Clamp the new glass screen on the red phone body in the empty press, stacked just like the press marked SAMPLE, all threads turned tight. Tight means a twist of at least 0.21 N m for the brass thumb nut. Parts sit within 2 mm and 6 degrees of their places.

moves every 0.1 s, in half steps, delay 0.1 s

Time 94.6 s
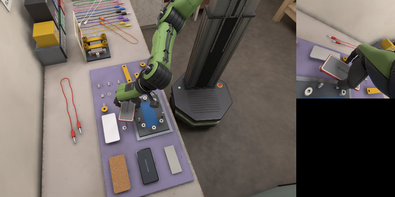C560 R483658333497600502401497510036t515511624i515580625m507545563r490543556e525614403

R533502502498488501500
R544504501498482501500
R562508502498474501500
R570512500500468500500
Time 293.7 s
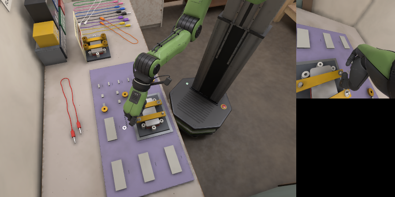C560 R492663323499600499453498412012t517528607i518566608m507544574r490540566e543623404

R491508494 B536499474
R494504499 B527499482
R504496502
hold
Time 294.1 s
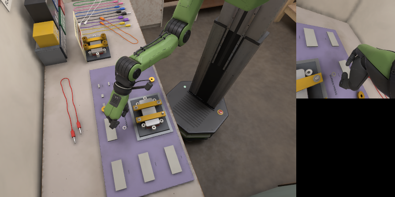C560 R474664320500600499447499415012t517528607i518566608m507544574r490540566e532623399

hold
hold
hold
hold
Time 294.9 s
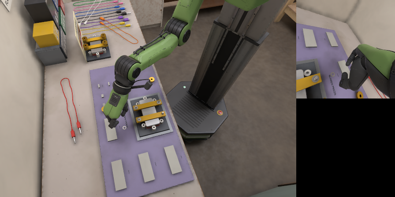C560 R475663320499600499447499415012t517528607i518566608m507544574r490540566e532623399

R502534499
R504544499
R506550498i500500499
R506548498
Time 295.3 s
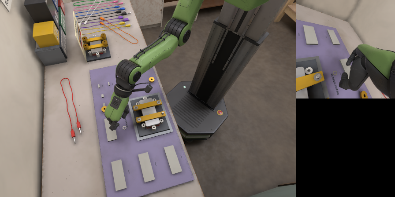C560 R476669320499600499447499415013t517527607i517568608m507544574r490540566e532623399

R503530498
hold
hold
hold
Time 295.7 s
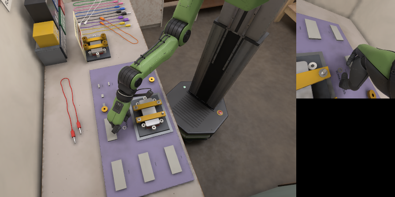C560 R476676320499600499447499415014t517527607i517567607m507544574r490540566e532623399

R507512495500498500500
R509526492
R508528490500498500500
R504522495
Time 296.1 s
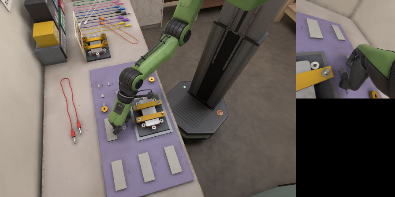C560 R477678319499600499448499415014t517527607i517567607m507544574r490540566e533623399

R502512499
R500506500
hold
hold
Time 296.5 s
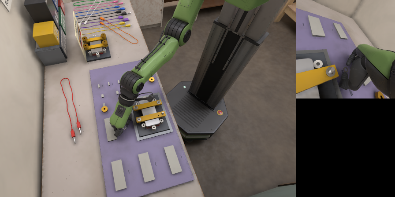C560 R478681318499600499448499415013t517527606i517567607m507544574r490540566e532623398

R500502500t500504500i500496500
Rt500505500
Ri500495500
Ri500495500
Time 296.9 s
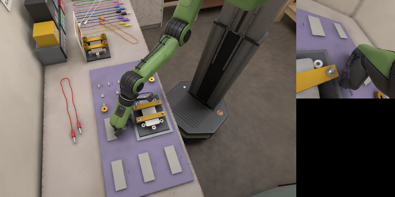C560 R478681318499600499448499415009t517530606i518564608m507544574r490540566e532623398

hold
Rt500502500i500495500
Rt500502500i500495500
Rt500503500
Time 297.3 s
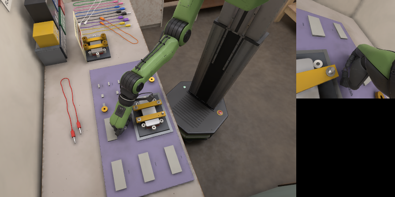C560 R478681318499600499448499415004t517532606i518559608m507544574r490540566e532623398

Rt501500500i500499500
Rt501502498i501498498m500500499r500500499
Ri501497498m500500497r500500497
Rt500503498
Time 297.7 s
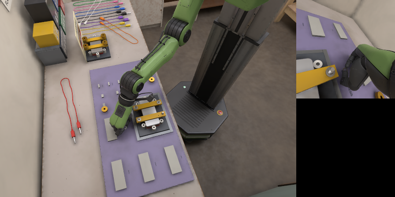C560 R478681318499600499448498415004t518532606i519558608m507544573r490540565e532623398

Rt500503499m500500497r500500497
Ri500496499m500500497r500500497
Rm500500497
R500500500
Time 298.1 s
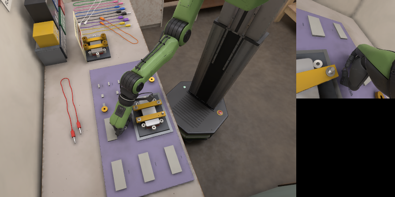C560 R478681318499600499448498415003t518533607i518559608m507544569r490540561e532623398

R500492500m500500498r500501498
R500480500
R499458498500498500500t500502498
R500440500t500502499
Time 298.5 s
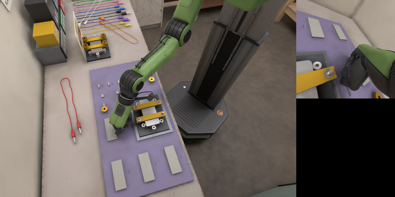C560 R478678318500600499448499414003t518533607i518558608m507544567r490541559e533623398

R500424500500498500500m500500501r500500501
R500422500500498500500
R500446500
hold
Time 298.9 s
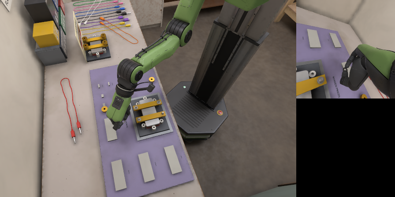C560 R478663318499600498450498414003t518533607i518558608m507544568r490541560e533623398

hold
hold
hold
B499500501
B492500504
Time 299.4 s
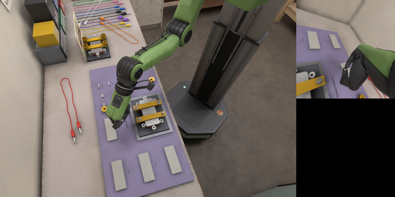C560 R478663318500600499450499414003t518533607i518558608m507544568r490541560e533623398

B479500509
B463500513
B451500514
B442500518
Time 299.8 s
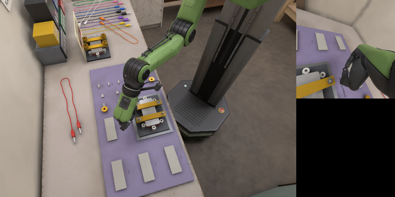C560 R487663318500600499453499412003t518533607i518558608m507544568r490541560e540623401

B439500522
R499500498 B440500523
B447500522
B457500518
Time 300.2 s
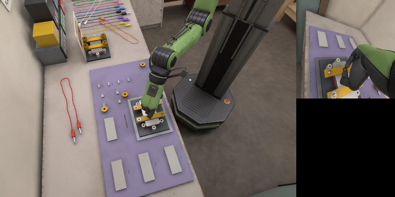C560 R511662330500600498459498409003t518533607i518558608m507544568r490541560e558623415

R499502498 B471501512
B486501505
hold
hold
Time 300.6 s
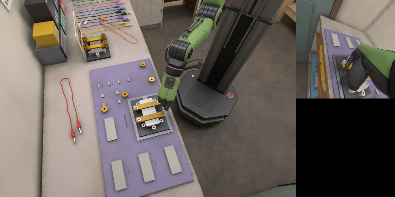C560 R524662338499600498462498407003t518533607i518558608m507544568r490541560e567623423

hold
hold
hold
hold
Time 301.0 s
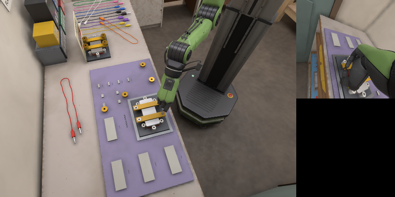C560 R523663336500600499462499407003t518533607i518558608m507544568r490541560e567623423

hold
R494500492 B500500500
R488496486
R478496474500502500500
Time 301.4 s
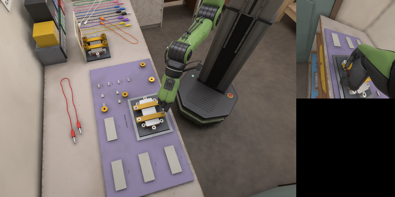C560 R523663336500600499462499407003t518533607i518558608m507544568r490541560e567622422

R472502466500504500500
R474514469500504500500
R482522481
R492516491
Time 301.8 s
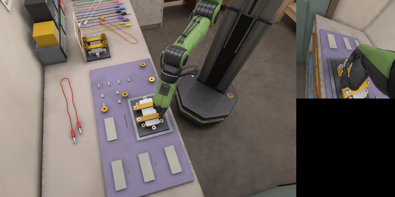C560 R518663330500600499460499408003t518533607i518558608m507544568r490541560e562615417

R498504497
hold
hold
R501502502
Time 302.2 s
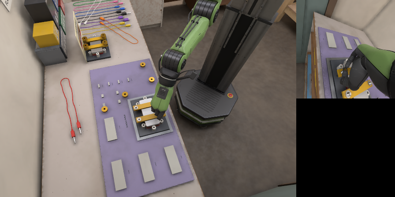C560 R517665329499600499460499408003t518533607i518558608m507544568r490541560e560613416

R501504502
R503506501
hold
R500502500
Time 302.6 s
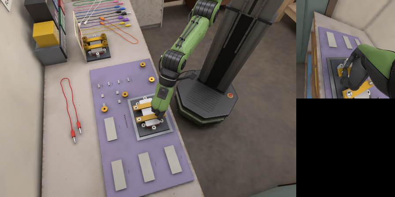C560 R517666329499600499460499408003t518533607i518558608m507544568r490541560e560614416

hold
hold
R500500500
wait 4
R500502500
R500504500
R500506500
R500506500
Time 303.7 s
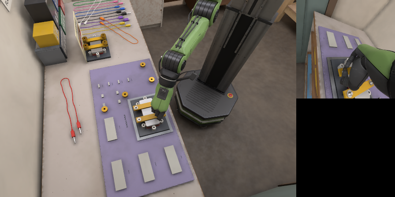C560 R517667329499600499460499408003t518533607i518558608m507544568r490541560e560614416

R500506500
R500506500
R500508500
R500508500
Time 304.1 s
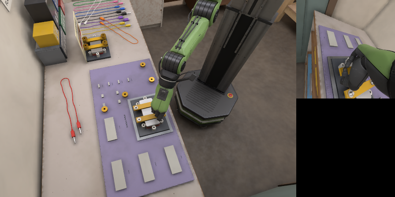C560 R517668329499600499460499408003t518533607i518558608m507544568r490541560e560614416

R500504500500502500500
hold
R500500500500500500500
hold
